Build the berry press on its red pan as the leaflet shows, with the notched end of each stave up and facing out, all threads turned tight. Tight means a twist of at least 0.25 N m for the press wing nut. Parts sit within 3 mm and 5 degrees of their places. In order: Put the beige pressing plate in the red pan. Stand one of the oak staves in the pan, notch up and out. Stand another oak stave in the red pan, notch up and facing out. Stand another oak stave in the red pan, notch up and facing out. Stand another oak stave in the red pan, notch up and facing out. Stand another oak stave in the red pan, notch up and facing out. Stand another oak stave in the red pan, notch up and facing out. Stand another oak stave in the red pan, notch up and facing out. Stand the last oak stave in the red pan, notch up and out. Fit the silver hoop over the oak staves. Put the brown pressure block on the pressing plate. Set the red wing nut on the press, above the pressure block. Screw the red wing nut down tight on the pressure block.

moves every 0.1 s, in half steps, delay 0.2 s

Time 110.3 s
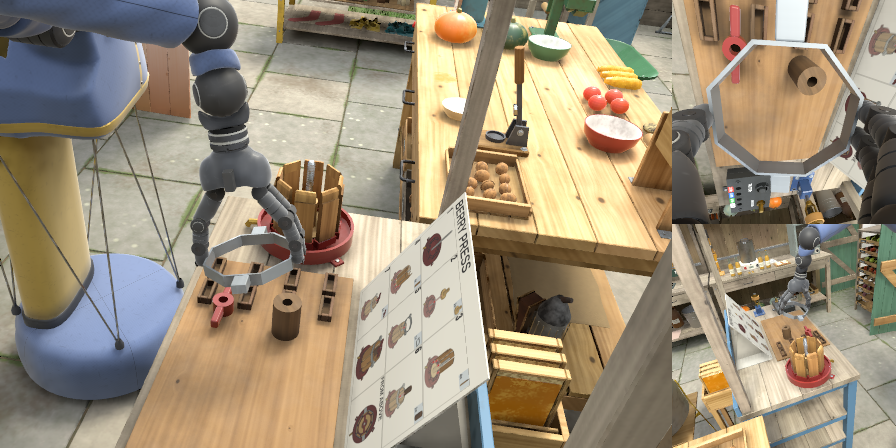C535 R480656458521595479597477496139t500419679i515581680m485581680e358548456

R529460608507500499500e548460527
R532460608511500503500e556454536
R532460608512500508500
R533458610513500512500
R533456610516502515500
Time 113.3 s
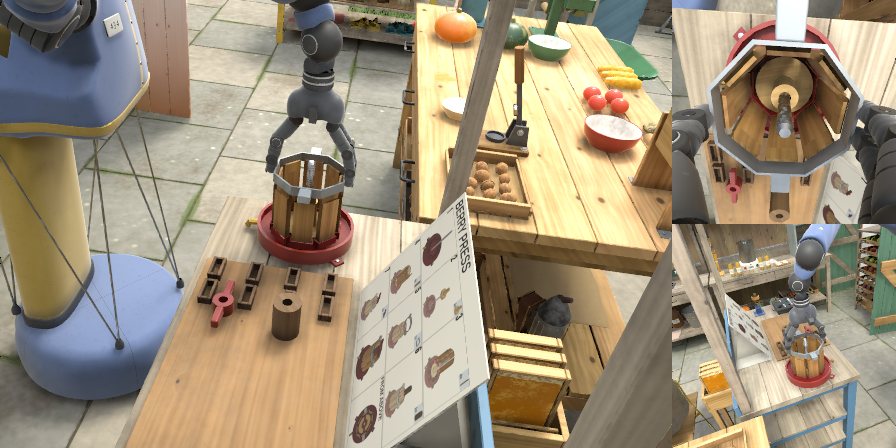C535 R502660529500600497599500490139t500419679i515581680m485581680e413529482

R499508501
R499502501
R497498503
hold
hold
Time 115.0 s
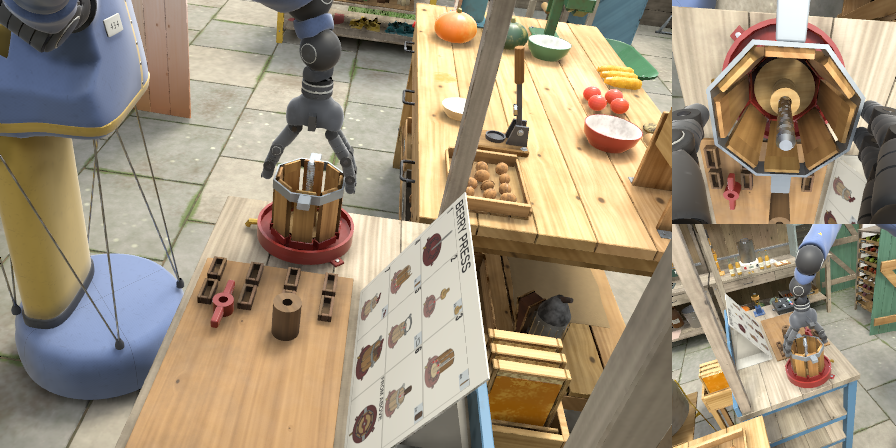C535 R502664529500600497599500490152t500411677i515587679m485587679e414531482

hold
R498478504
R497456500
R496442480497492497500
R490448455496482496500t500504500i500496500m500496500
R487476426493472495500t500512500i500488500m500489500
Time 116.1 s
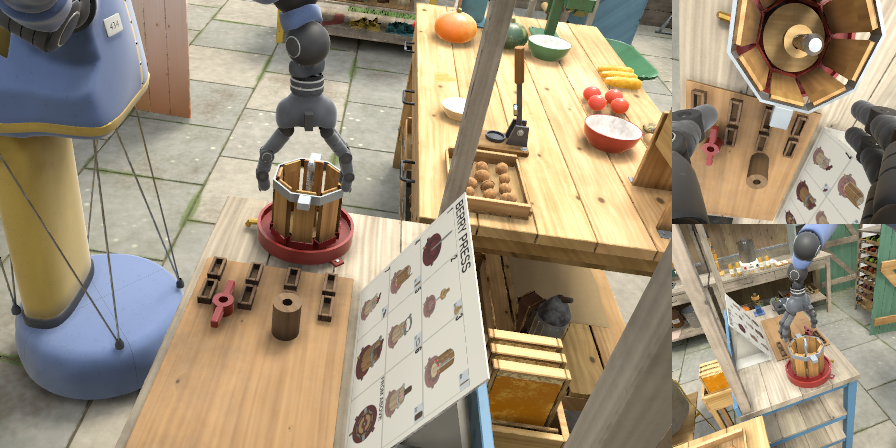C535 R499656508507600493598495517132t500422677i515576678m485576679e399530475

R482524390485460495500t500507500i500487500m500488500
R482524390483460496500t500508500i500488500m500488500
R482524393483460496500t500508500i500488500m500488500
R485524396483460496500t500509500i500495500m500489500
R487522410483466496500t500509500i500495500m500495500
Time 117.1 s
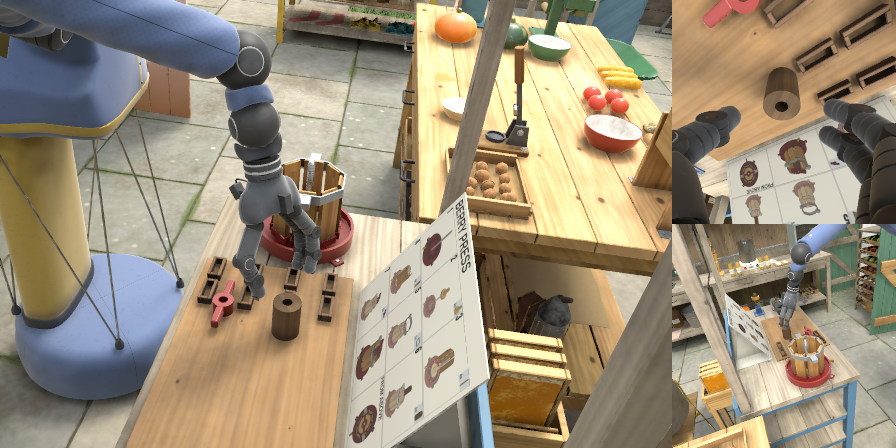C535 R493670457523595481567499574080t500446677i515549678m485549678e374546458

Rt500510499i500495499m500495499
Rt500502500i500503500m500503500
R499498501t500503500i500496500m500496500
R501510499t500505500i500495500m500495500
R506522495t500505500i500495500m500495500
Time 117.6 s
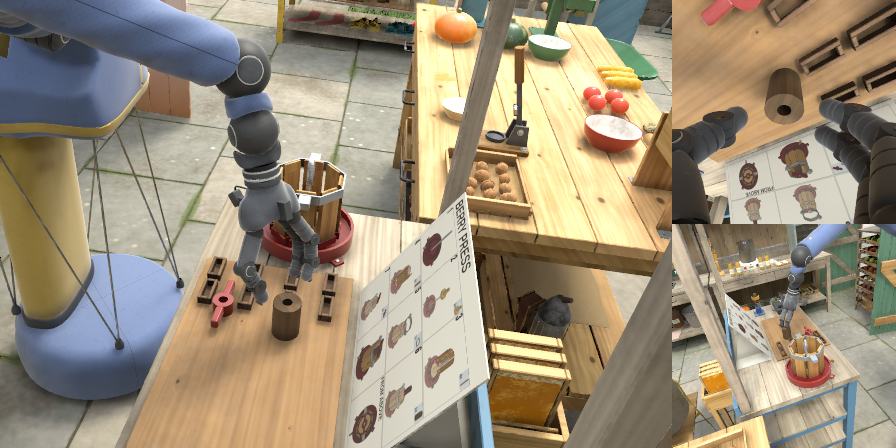C535 R493672456523595480567500574069t500452676i515544677m485544678e374547458

R508530491t500505500i500496500m500496500
R508532491t500501500i500500501m500499500
R506528495t500506500i500496500m500496500
R503522497t500503500i500499500m500499500
R503512500t500505499i500496499m500496499
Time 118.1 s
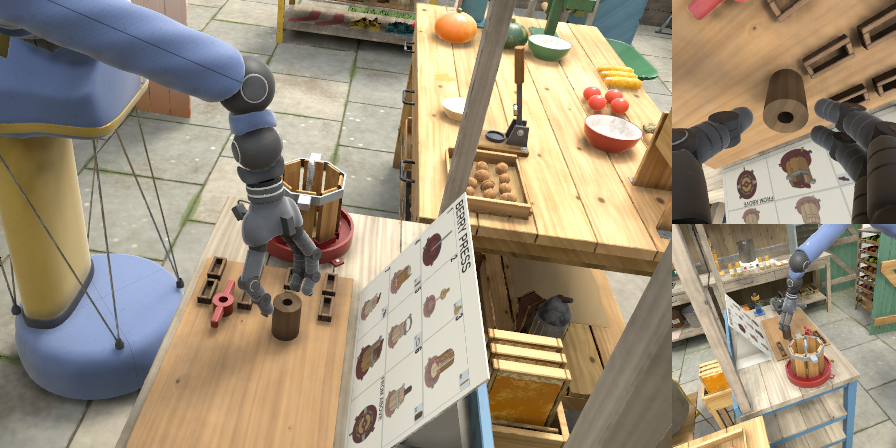C535 R495679454522595480567500574060t500457677i515540678m485539678e378550457

Rt500499500i500501500m500501500
Rt500499500i500501500
Rt500503501i500497501m500497501
Ri500496500
Rt500505500i500495500m500495500
Rt500506500i500495500m500495500
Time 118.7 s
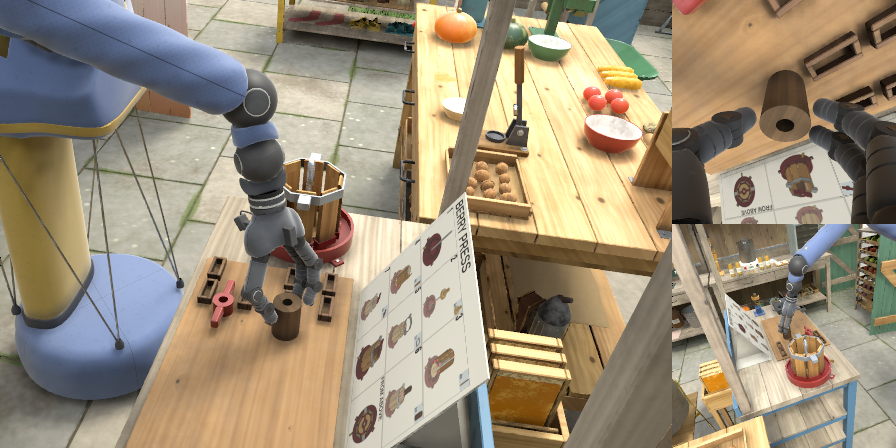C535 R496683454523595480567500574054t500461677i515538678m485538678e379552456

Rt500506500i500495500m500495500
Rt500505500i500495500m500495500
R497496503t500500499i500500499m500495500
Rt500505498i500497499m500497499
Rt500513497i500491498m500493498
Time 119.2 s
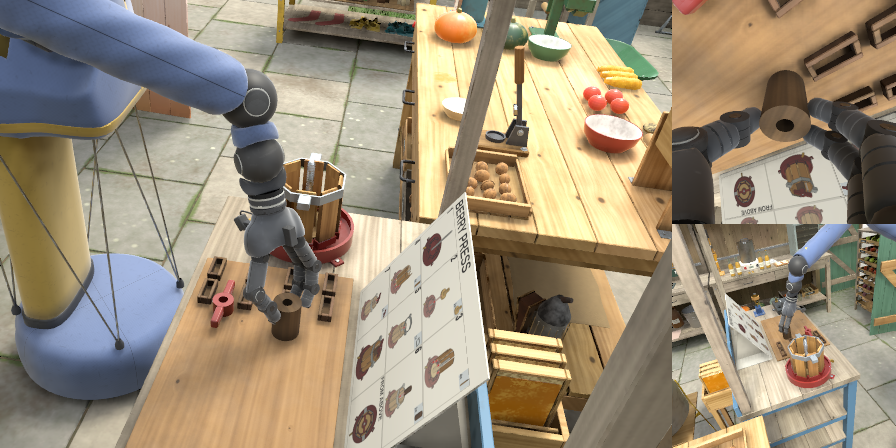C535 R496683454523595480567500574041t500468677i515532678m485530678e379552456

Rt500519495i500486497m500489497
Rt500521494i500484496m500486496
Rt500514496i500487497m500490497
Rt500513496
hold
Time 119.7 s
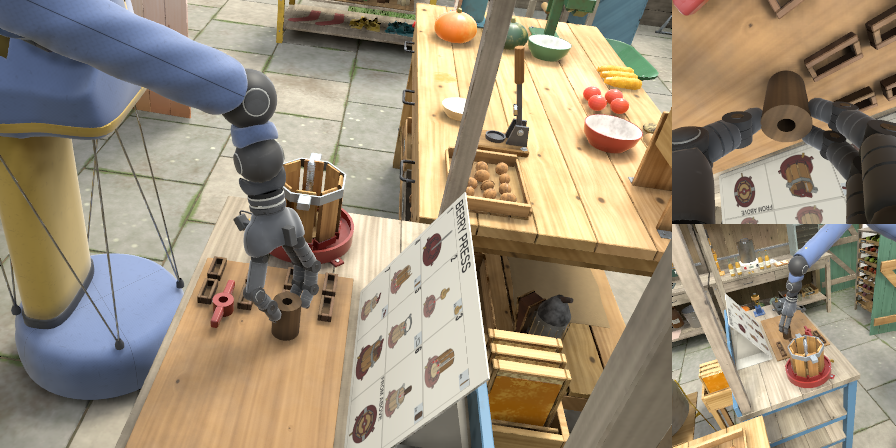C535 R496683454523595480567500574038t500470676i515532678m485529678e379552456

hold
R499474501
R498450504
R498418510t500514496m500489497
R499396520500498500500
R502390541500494500500t500516494i500485496m500488496
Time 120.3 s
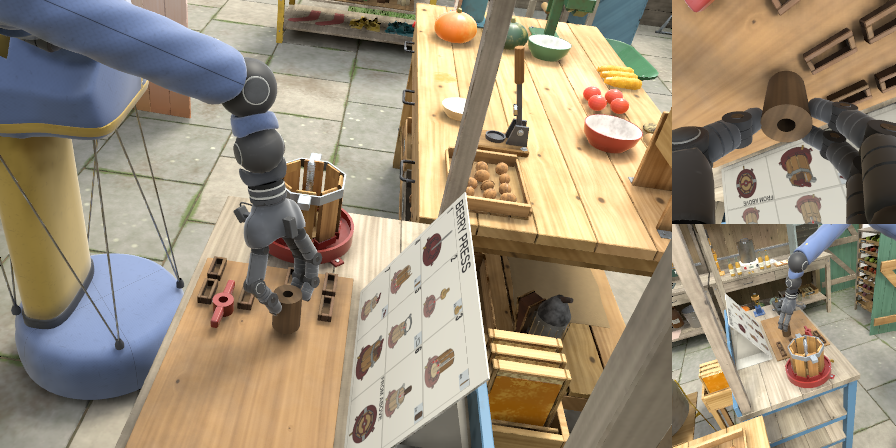C535 R496677454523595480567500574038t500470676i515532678m485529678e378550457

R503400564500490500500t500518494i500483496m500486496
R506420585499486501500t500519494
R507440601500484503500
R508450611501484501500
R507454614501484501500
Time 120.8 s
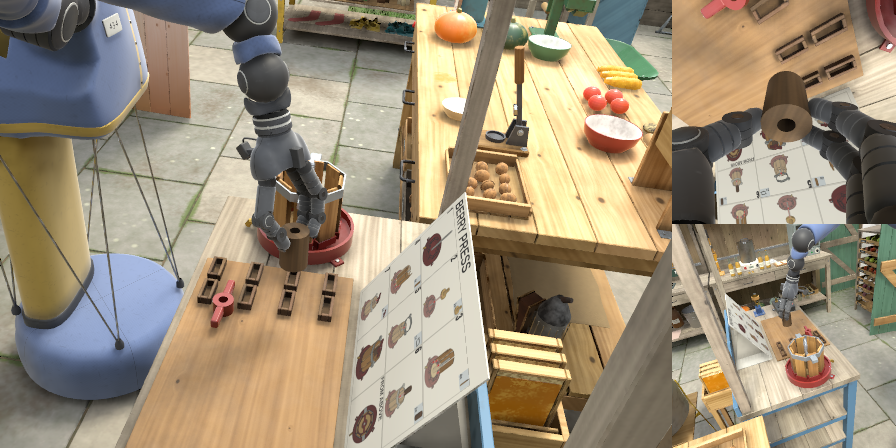C535 R497653469525595481560500580037t500470676i515532678m485529678e374537463

R506456612500484500500
R505456614503484500500
R506456615503482500500
R507456614501482499500
R506456612501482499500
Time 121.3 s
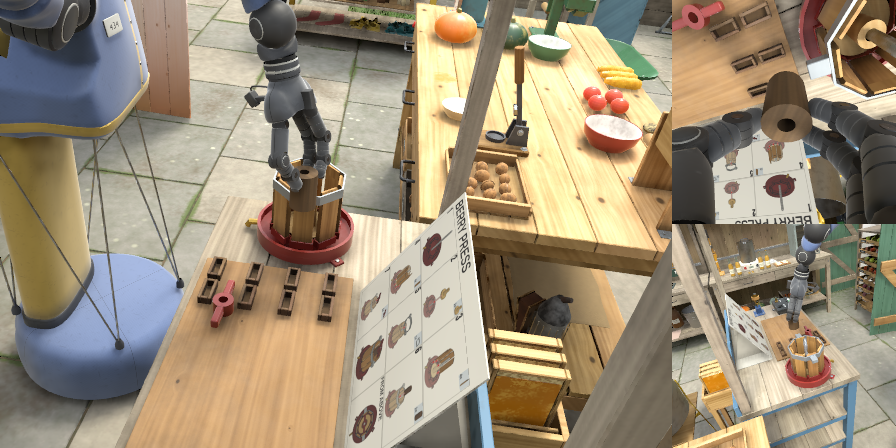C535 R499641499526595485548501588037t500470676i515532678m485529678e379525472

R505458611501482499500
R507468598501484499500
R505482578501488501500e531496510
R503502546e528528480
R500518516e517536471
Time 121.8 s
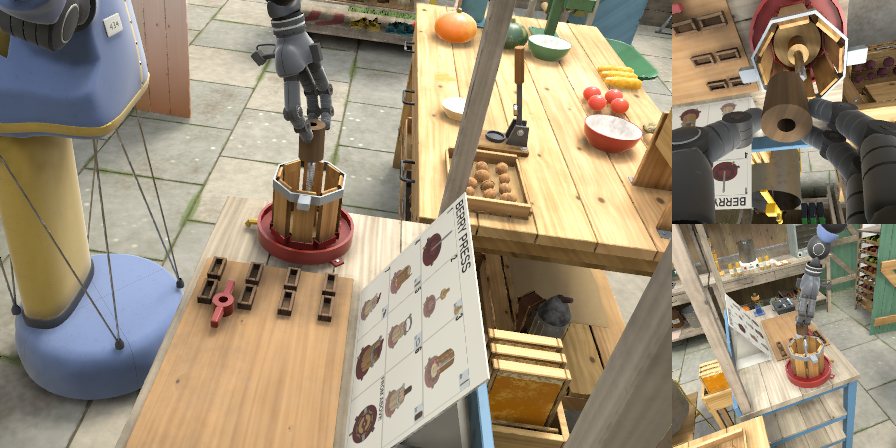C535 R501632526529595489534501594037t500470676i515532678m485529678e385514483

R499518501501500499500
hold
hold
hold
R499502501501498501500
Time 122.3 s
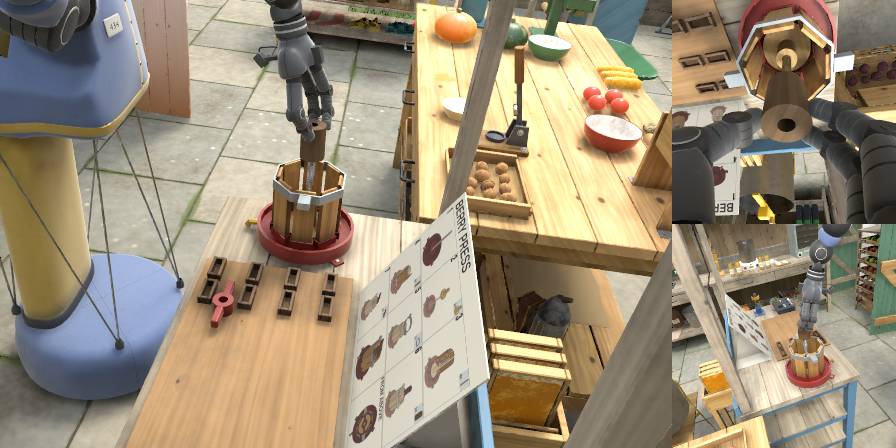C535 R501635529529595490533500594037t500470676i515532678m485529678e390518481

R499508499503500503500
R499512499
R499510501501500501500
R499508501
R499510501
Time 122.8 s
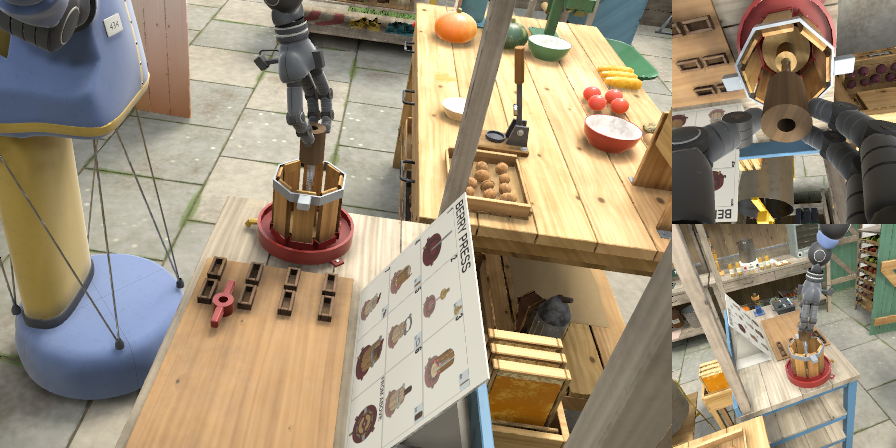C535 R501638529527596491533500594037t500470676i515532678m485529678e391519481

R497516503
R497524503
R497540503
R497556503
R499564501
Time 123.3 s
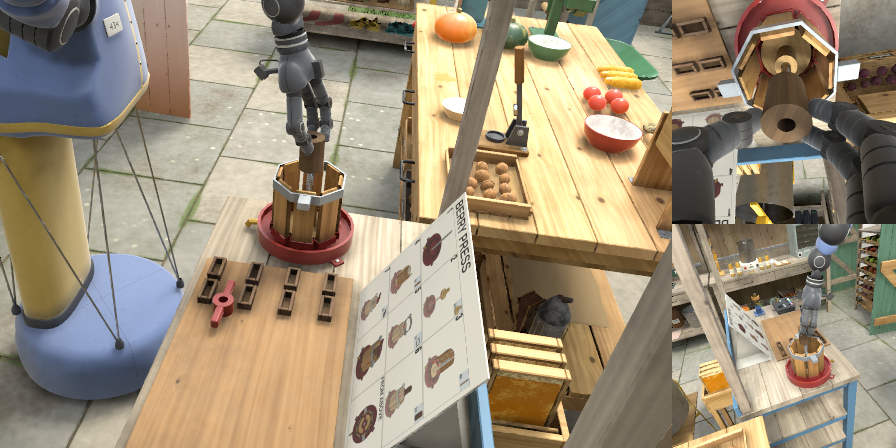C535 R501643529527596491532499595037t500470676i515532678m485529678e393521480

R499560501
R497544503
R496530504
R496522504i500482495
R496518504
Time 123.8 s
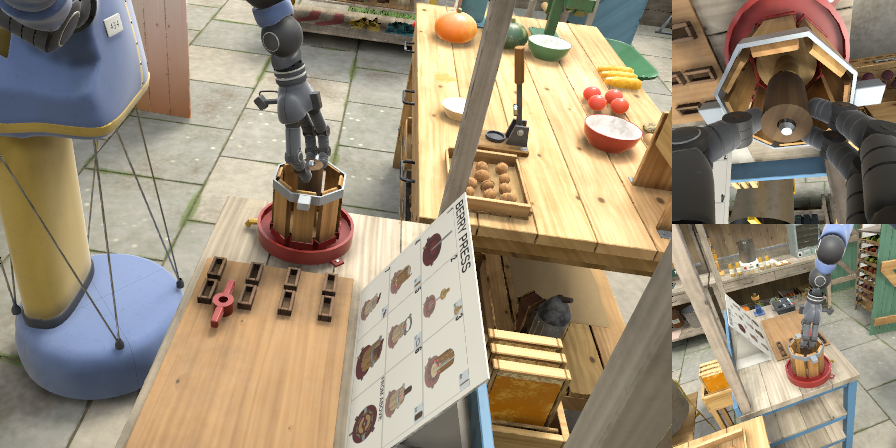C535 R502658529527596491533499595037t500470676i515532678m485529678e399526478

hold
hold
R496498504
hold
Rt500514496i500487497m500489497
Rt500505499i500496499m500496499
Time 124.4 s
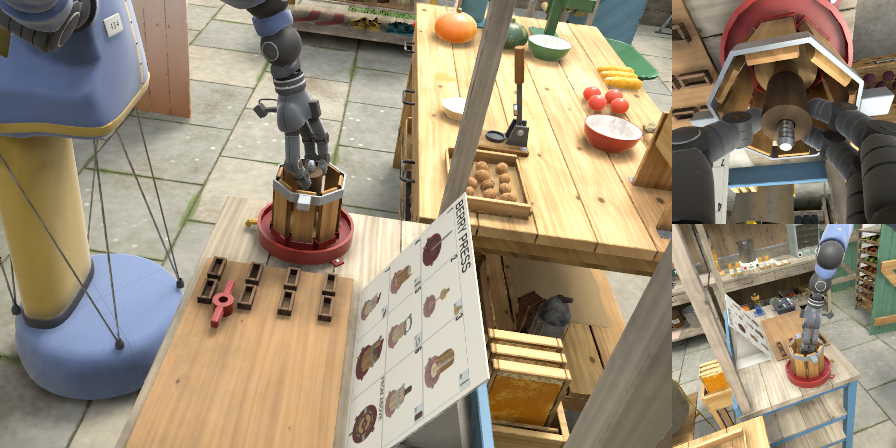C535 R502662529527596491533499595038t500470676i515532678m485528678e402528477

Rt500499500i500501500m500501500
Rt500498500i500502500m500502500
R496498501t500497500i500503500m500503500
Rt500497500i500504500m500504500
hold
Ri500501500
Rt500498500i500499500m500502500
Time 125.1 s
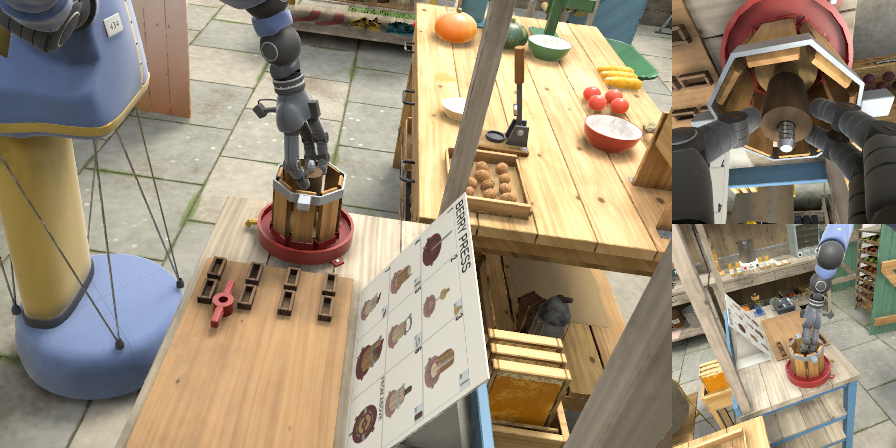C535 R501662529527596492532499595046t500466677i515536678m485533678e401528477

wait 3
R498478504
R498456504
R497436503
R497430503
R499440501
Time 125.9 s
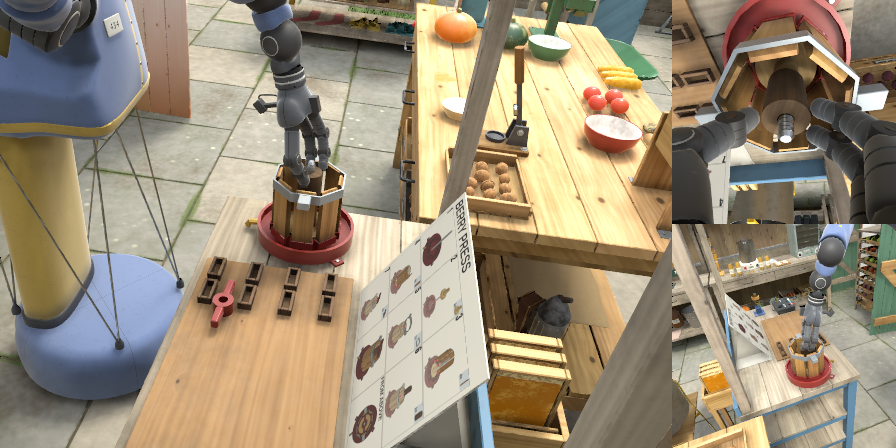C535 R501658529527596491532499595049t500463677i515536678m485535678e399527478

R500460503
R500478503
hold
hold
hold
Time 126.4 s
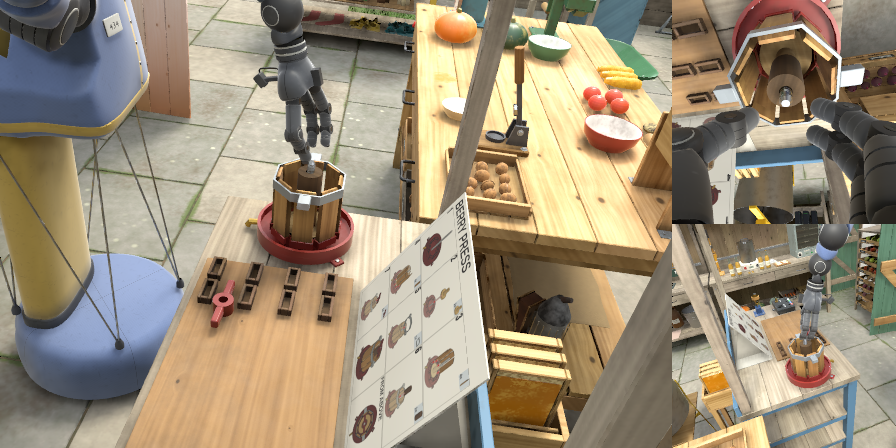C535 R501646529527596491532499595049t500463677i515536678m485535678e394522479

Rt500492502i500507502m500508502
Rt500476505i500521504m500522504
Rt500455503i500540503m500541503
Rt500458499i500542499m500541499
Rt500471495m500528496
Rt500486496i500518496m500518496
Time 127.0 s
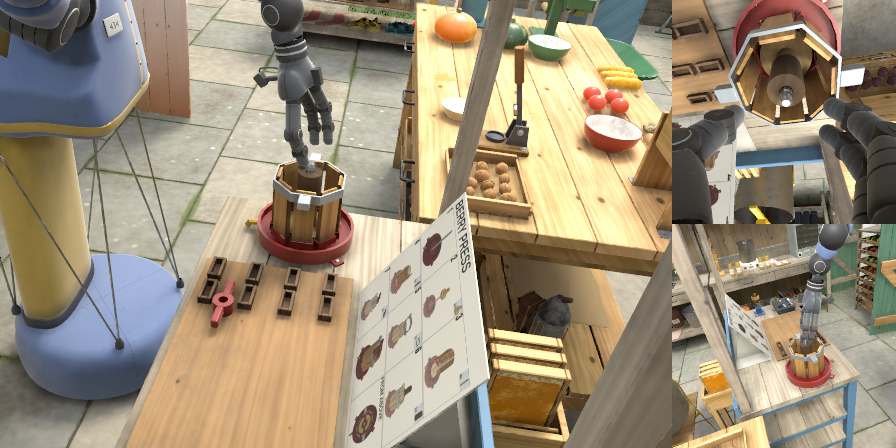C535 R501646529527596491532499595096t500439682i515557683m485557683e394522479

Rt500492497i500509497
hold
R497496500500498500500t500503499i500497499m500496499
R491500487497488503500t500512500i500489500m500488500
R479504468494474505500t500512500i500488500m500489500
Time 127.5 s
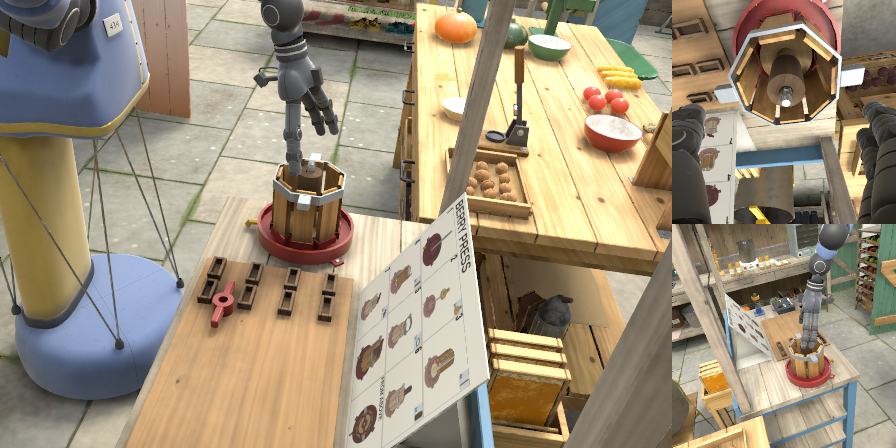C535 R501646529527596491532499595152t500408677i515590678m485591678e394522479

R467510441491456511500t500511500i500489500m500489500e460532461
R456514421486440515500t500508500i500489500m500489500e450530459
R450518411488432516500t500506500i500489500m500490500e445516471
R449518412488430516500t500505499i500489499m500489499
R450516411488430516500t500506499i500489499m500489499
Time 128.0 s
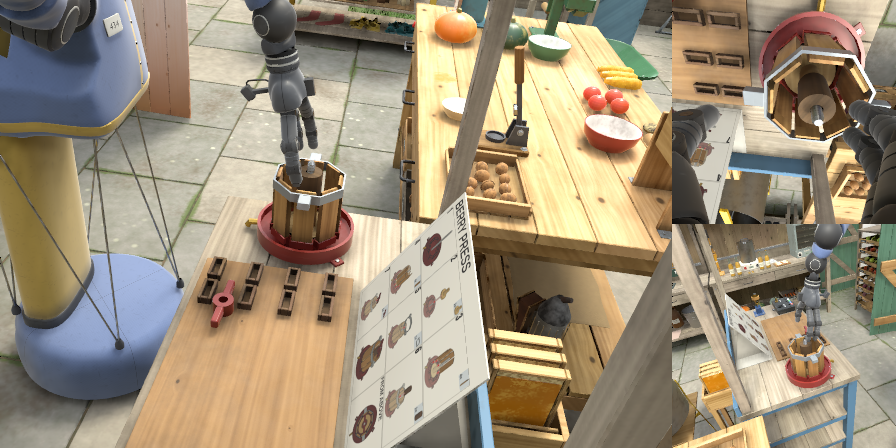C535 R495648517523597493502506600127t500424677i515574678m485574679e385526473

R450518408488428516500t500507500i500488500m500489500
R450518408491428516500t500508500i500487500m500487500
R450518411492428515500t500509500i500487500m500487500
R449518409494428514500t500509500i500488495m500488497
R449518409496428514500t500509500i500488489m500488490
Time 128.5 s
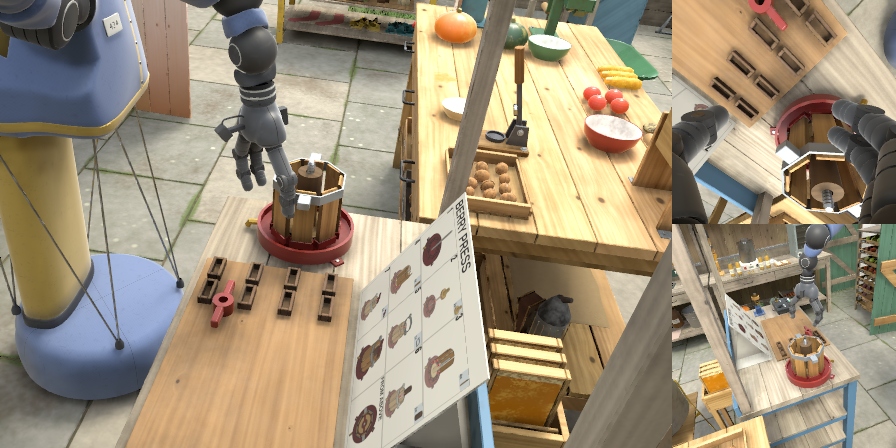C535 R482654492512599497439510579100t500434677i515555678m485557678e372530467

R453532411496430514500t500509500i500487483m500486483
R455556417498434513500t500509500i500496493m500490486e509506498
R467578441499454508500t500511493i500496493m500496492e522522489
R483590472498476504500t500512489m500499498e528540478
R493582493t500512485e528544475
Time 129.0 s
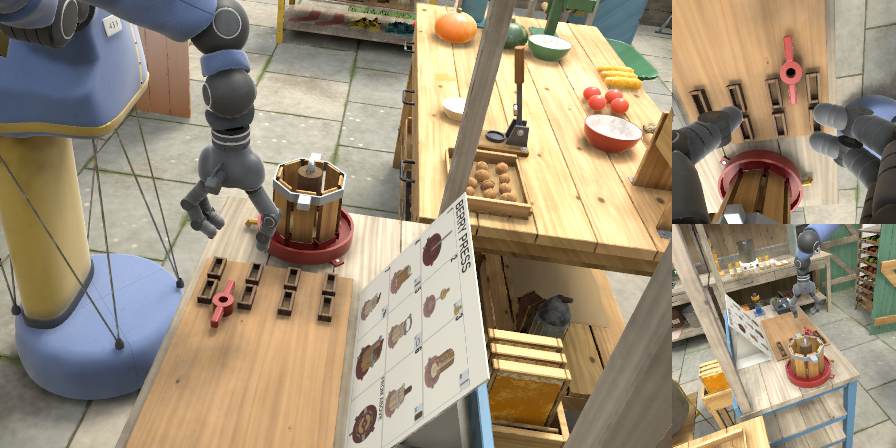C535 R470663469502600500403502526065t500448677i515536663m485535662e366531466

R497562503t500510492m500498499
R498540504t500506501i500495499m500495499
R498526504t500499501i500499500m500500499
R497514503t500500497m500501500
R499504501t500503495i500498499m500498499
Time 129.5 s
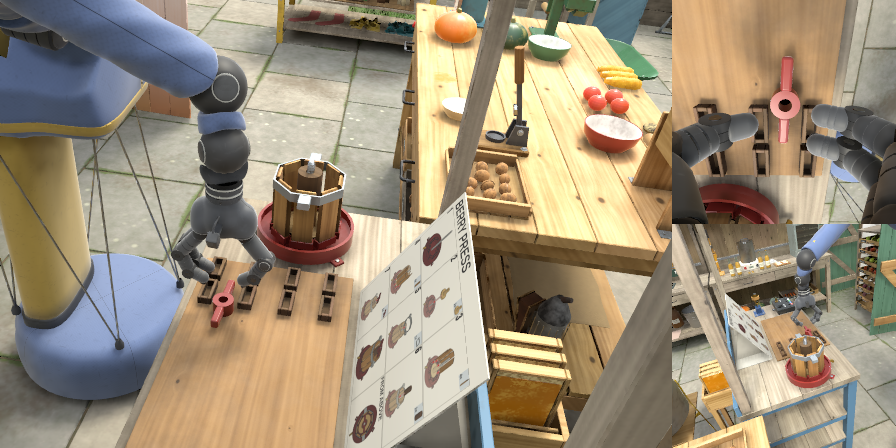C535 R467682464500600500401500515045t500465663i515533660m485532660e372539461

Rt500500497i500502501m500501501
Rt500500498
Rt500502499i500500501m500500501
R499504501t500504498i500498499
R499516501500498500500t500508497i500494498m500495498
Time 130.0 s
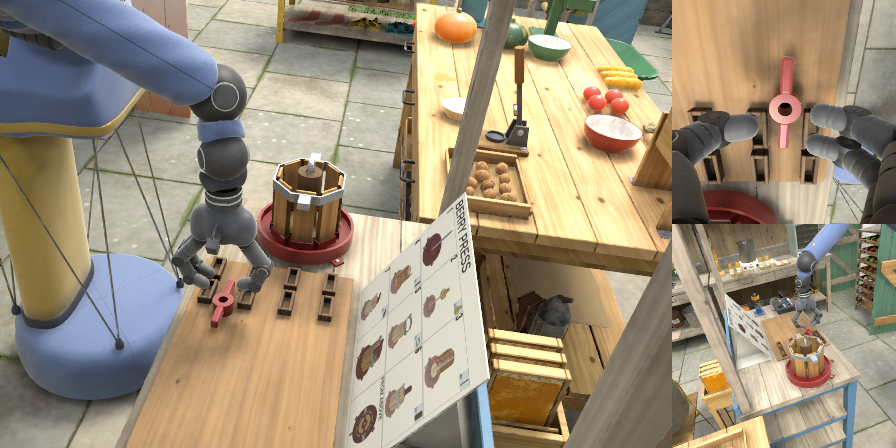C535 R467685464500600500401500516045t500465660i515533660m485533660e373541461

R499528501t500501500i500499500m500499500
R499532501
R499530501t500497501m500501501
R499526501
R497516503
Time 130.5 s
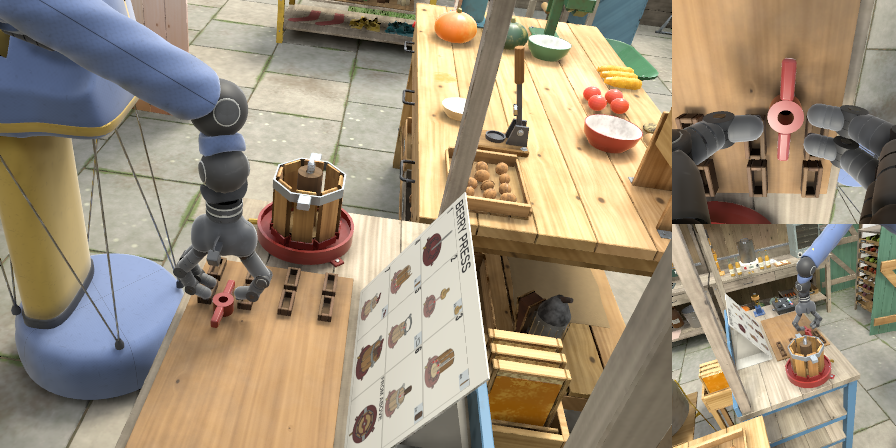C535 R468691464500600500401500515039t500469659i515530660m485530660e375544459

hold
hold
Rt500502500i500499500m500499500
Rt500506500i500495500m500495500
hold
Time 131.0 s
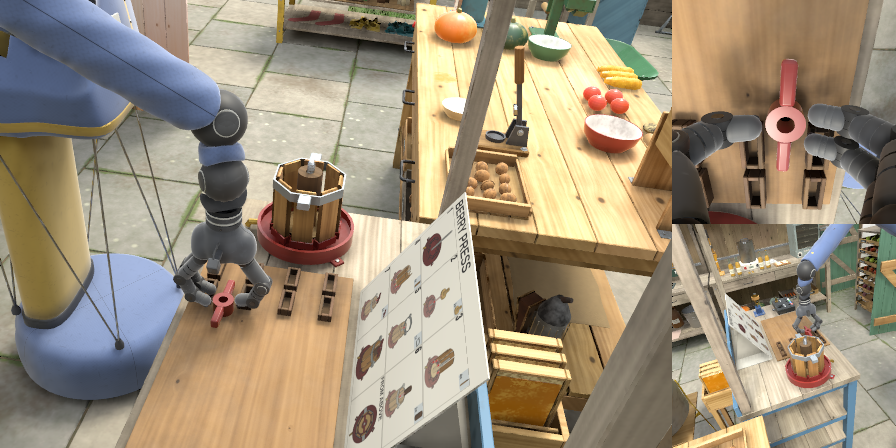C535 R467695464500600500401500515040t500468659i515531660m485530660e376546458

Ri500495500m500495500
Rt500497500i500495500m500495500
Ri500495500m500495500
Ri500500499m500495500
R500498503t500499500i500501500m500495500
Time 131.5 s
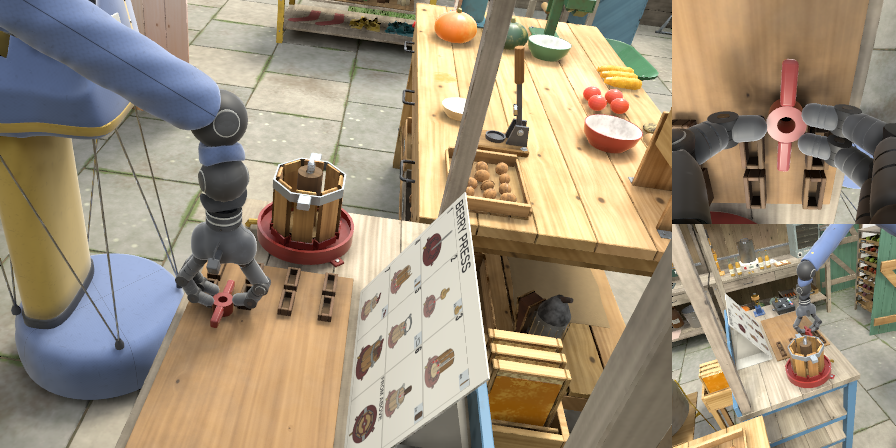C535 R467695464500600500401500515030t500472659i515524660m485524660e376546458

Rt500502500i500499500m500500499
Rt500508497i500494498m500496497
Rt500511496i500491497m500494497
Rt500507497i500494498m500495498
Rt500508497i500493497m500493497
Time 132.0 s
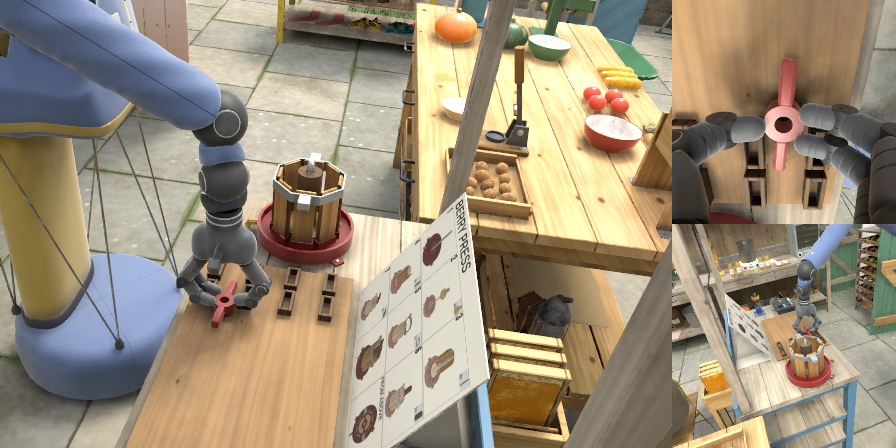C535 R468695464500600500401500515027t500472658i515522660m485521660e376546458

Rt500510496i500492496m500492496
Ri500491496
Rt500512495i500489496m500490496
R499484501
R499464501
R500434506i500489494m500489495
R502402511t500514493i500487493m500488494
R513388526t500515493i500486493m500487494
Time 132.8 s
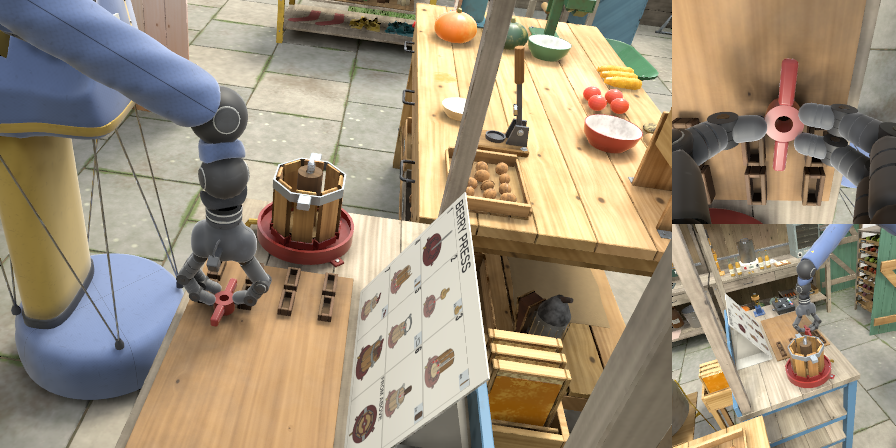C535 R467692464500600500401500515026t500473659i515522661m485521660e375545459

R523394547t500516492i500485492m500486493
R534410566
R543428582
R548444594
R549452598
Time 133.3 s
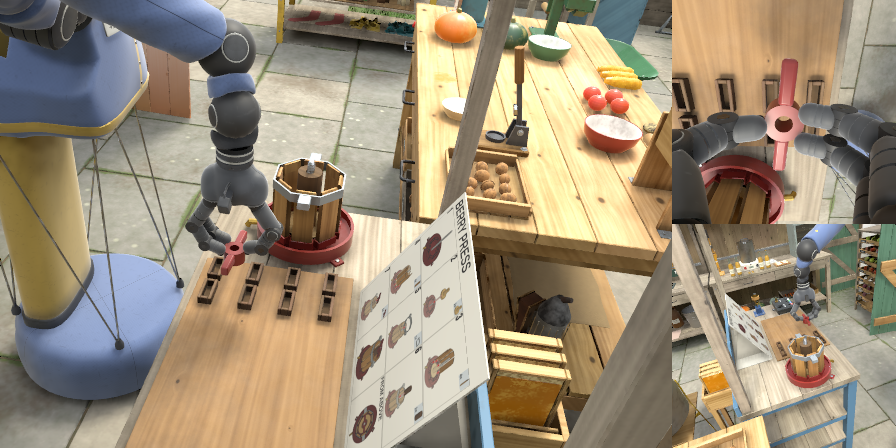C535 R472668473500600500401500515026t500473659i515522661m485521661e373531467

R549454601
R551454599
R549454598501500499500
R551454599e555492526
R550456598e556504517
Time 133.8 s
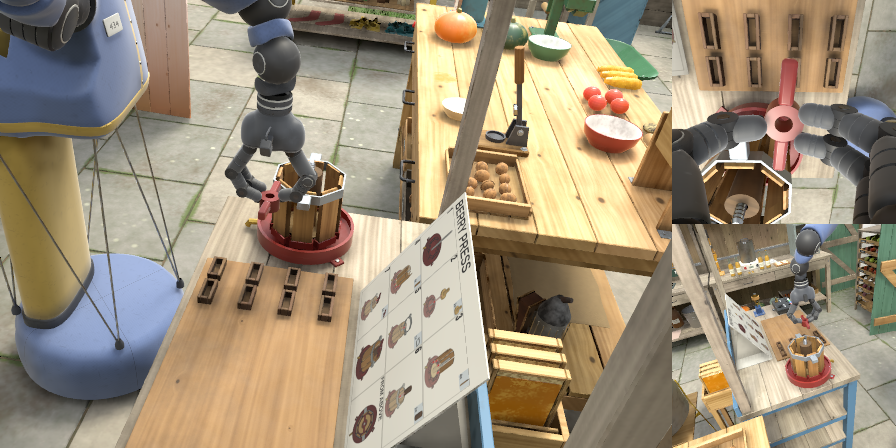C535 R485656498499600499401500515026t500473659i515522661m485521661e387521477

R550456595e557514510
R544464586e555516510
R537476574e550516511
R524494551e540528497
R509512522e525536480
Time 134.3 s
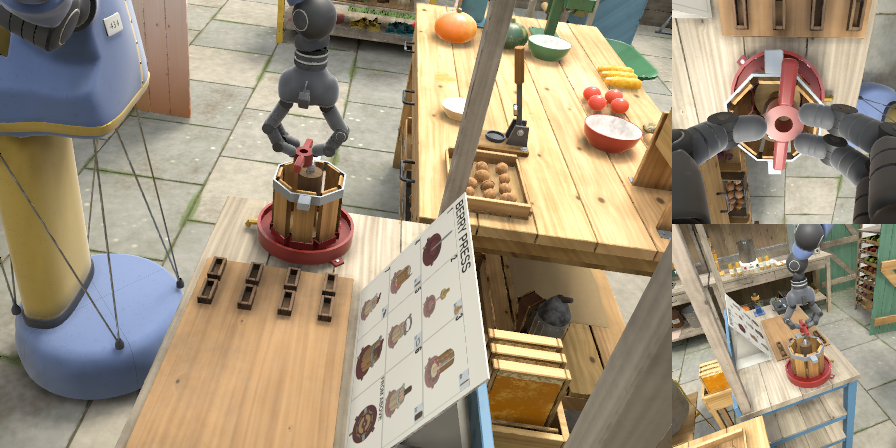C535 R499646523500600499401500515026t500473659i515522661m485521661e402520484

R498516504e511530479
R497506500
hold
hold
R498496504
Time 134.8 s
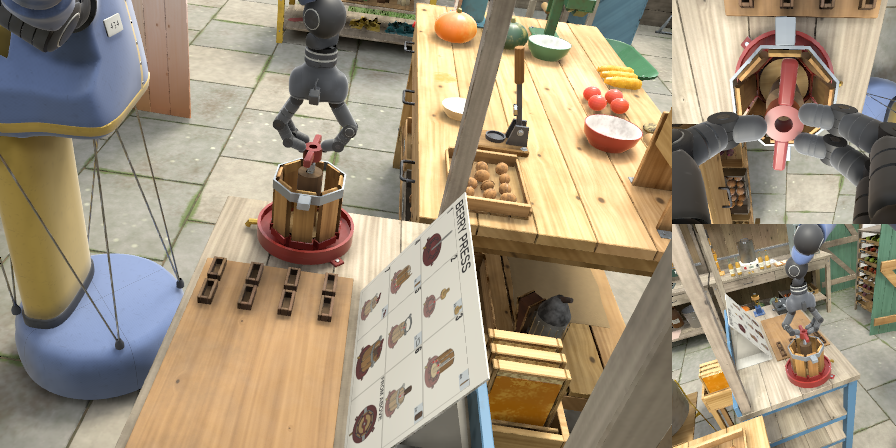C535 R502648529500600500401500515026t500473659i515522661m485521661e407525483

R497500505
R496504504
R496506504
R497506503
R498506504
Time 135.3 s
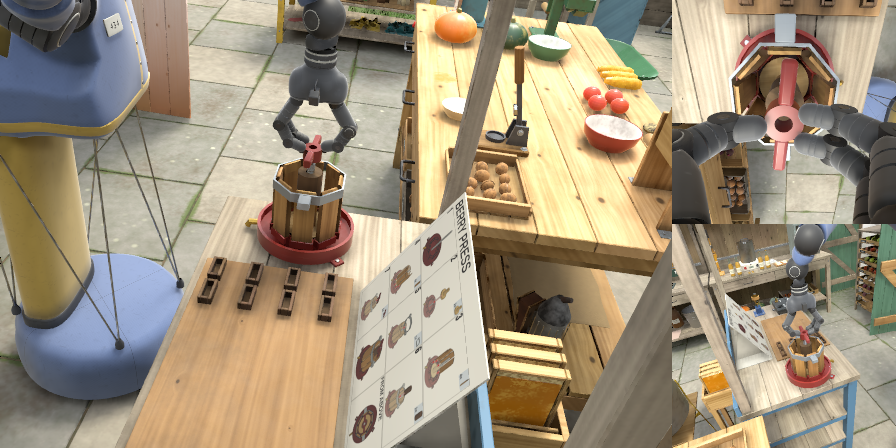C535 R502649530500600500401500515026t500473659i515522661m485521661e408525483

R498506504500502500500
R497502503500510500500
R497496503500522500500
R497498503499540499500
R497498503500560497500e504526480
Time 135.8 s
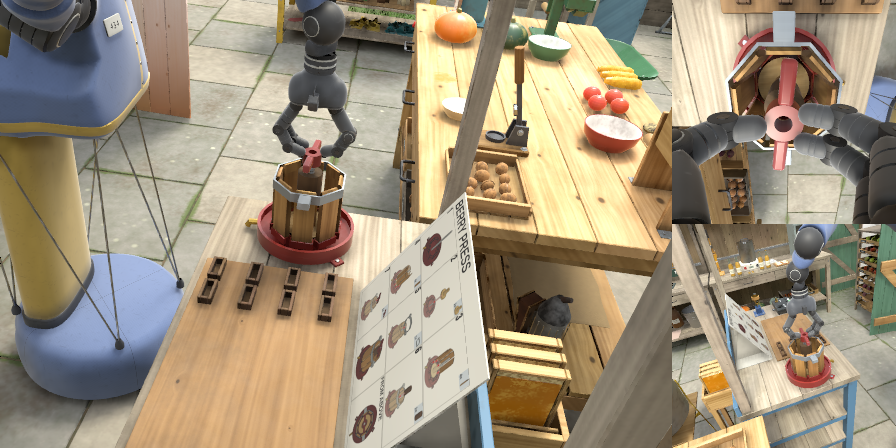C535 R502651530500600500402500517026t500473659i515522661m485520660e409526483

R497498503501580499500e506540471
R497498503501592499500
R497498503500598500500
R497498503500600500500e508528485
R497496503501596499500
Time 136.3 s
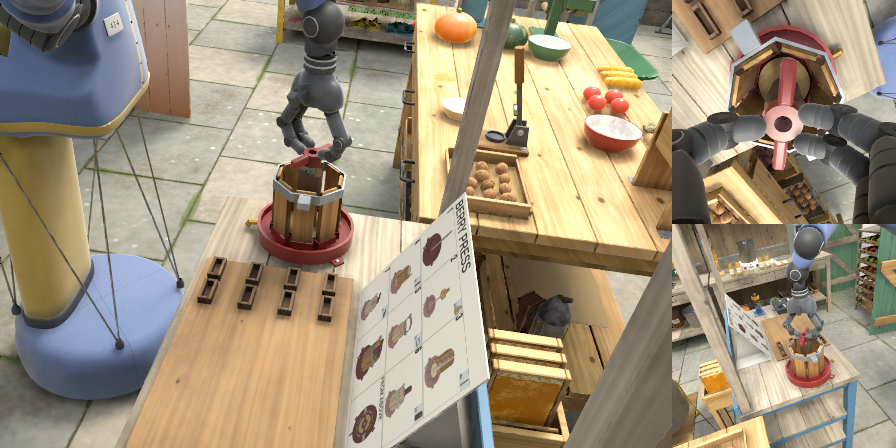C535 R502651530501600500427500569026t500473659i515522661m485520660e409531479

R497496503501590499500m500488494
R496496504501574499500
R496496504500552500500
R496494504500530500500
R496490504500512500500
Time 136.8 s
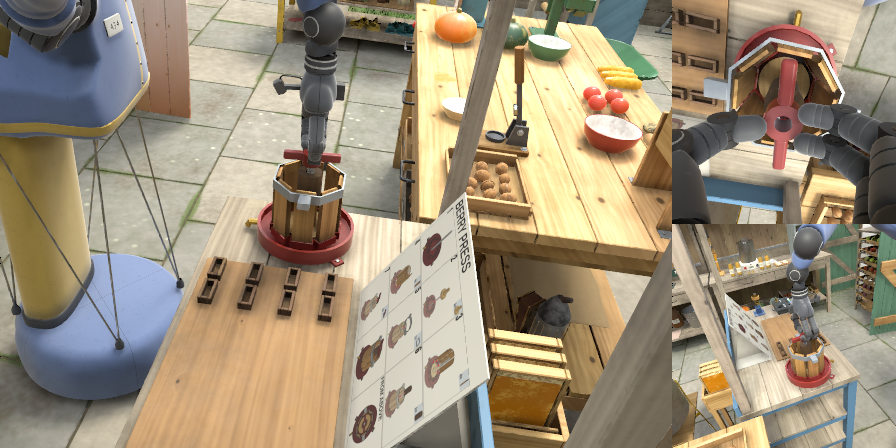C535 R503651530500600500501500600026t500473659i515522661m485520661e410535476

R496488504
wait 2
R494490505t500512494i500489494m500491495
Rt500503499i500497499m500497499
Rt500499500i500501500m500501500
R496492504t500498500i500503500m500503500
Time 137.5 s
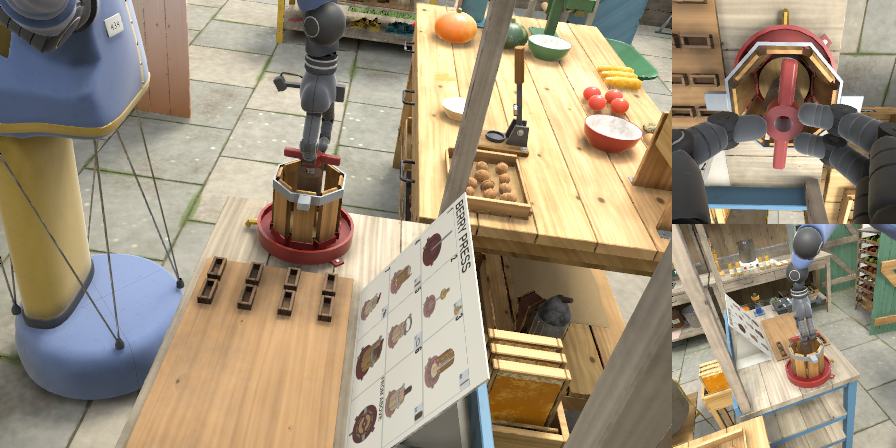C535 R503651530500600499515501599026t500473659i515522661m485520661e410535476

Rt500496499i500505500m500504500
Rt500495500i500506500m500506500
Rt500490501i500513501m500514501
Rt500489510i500519514m500520514
Rt500479517i500518515m500519515
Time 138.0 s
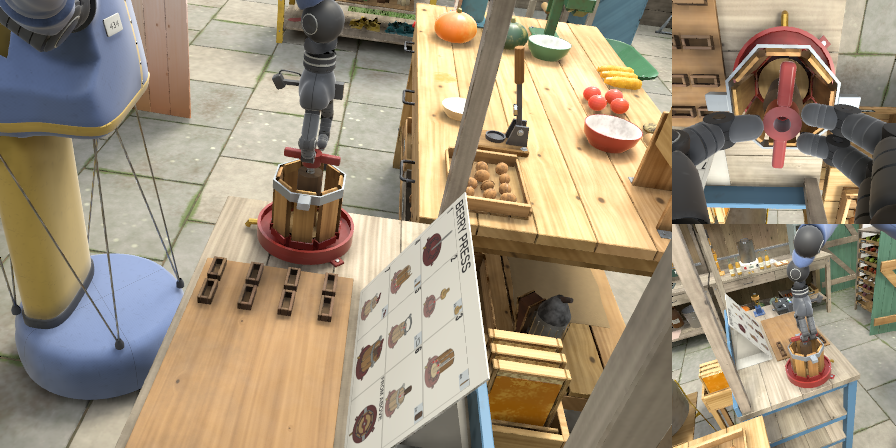C535 R502650530500600500515500599034t500469659i515526661m485524661e410535476

Rt500477514i500523512m500521511
Rt500477507i500522505m500522505
hold
R498498504m500510501
R492498509
